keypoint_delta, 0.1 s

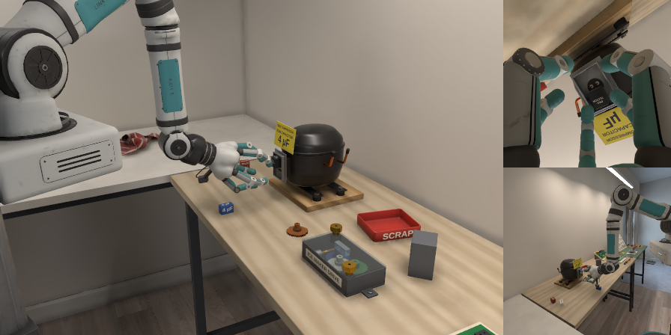R 6 458 1168, 81 46 36, 42 -89 19, 60, tips 0 -38 147, 36 -12 147, 22 31 147, -22 32 147, -36 -12 147. Base. Camera 550, -1 36 93, 100 3 0

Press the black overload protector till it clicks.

R500500500t500500500i500500500m500500499r500500500l500500500 B500500500
